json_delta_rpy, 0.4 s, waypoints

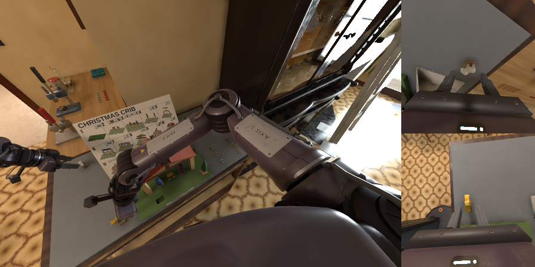R 303 244 92, -13 48 -87, 97 26 0, 30. L 607 482 82, 25 -34 -91, 80 60 0, 60. Base. Head -18 50. Camera 130 -19 676, 60 -19 -77, -30 -95 0

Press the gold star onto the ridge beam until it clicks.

{"right": {"position": {"x": -7.1, "y": 22.2, "z": -36.9}, "rotation": {"roll": 0.4, "pitch": -0.1, "yaw": 0.0}}, "left": {"position": {"x": 0.0, "y": 0.3, "z": -0.3}}, "base": {"forward": 0.0, "left": 0.1, "turn_left": 0.0}}
